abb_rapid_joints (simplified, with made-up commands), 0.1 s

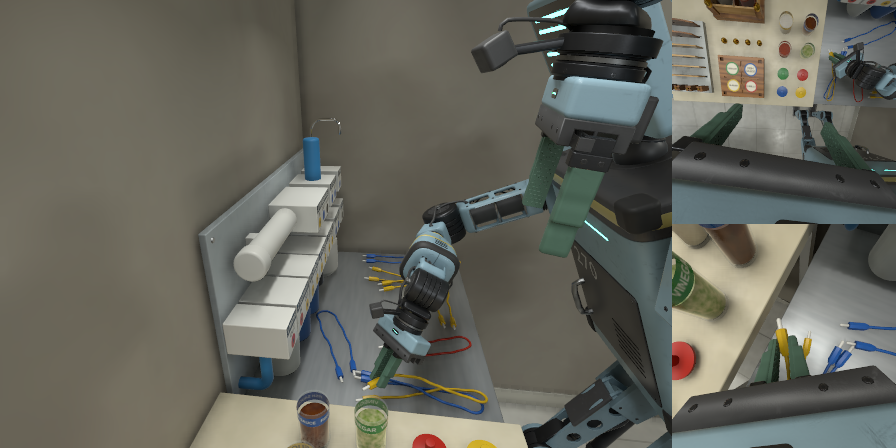R joints 90 11 -89 93 42 -65 50, 515 87 101, 43 34 -84, 62 -78 0, 14. L joints 19 128 43 104 -45 102 -152, 355 331 561, 13 -2 -99, -17 -99 0, 110. Torso joints 434. Base. Camera 496 689 693, 15 -91 -38, -99 -15 -3
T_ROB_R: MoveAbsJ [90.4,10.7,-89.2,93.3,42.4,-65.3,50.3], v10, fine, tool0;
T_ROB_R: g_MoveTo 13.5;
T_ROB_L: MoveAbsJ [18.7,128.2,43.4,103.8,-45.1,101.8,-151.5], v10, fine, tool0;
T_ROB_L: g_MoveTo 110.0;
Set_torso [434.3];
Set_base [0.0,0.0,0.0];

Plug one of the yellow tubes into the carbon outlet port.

T_ROB_R: MoveAbsJ [93.9,11.2,-86.8,96.6,45.0,-69.2,51.3], v300, fine, tool0;
T_ROB_R: g_MoveTo 0.0;
Set_base [-0.1,-0.1,0.0];
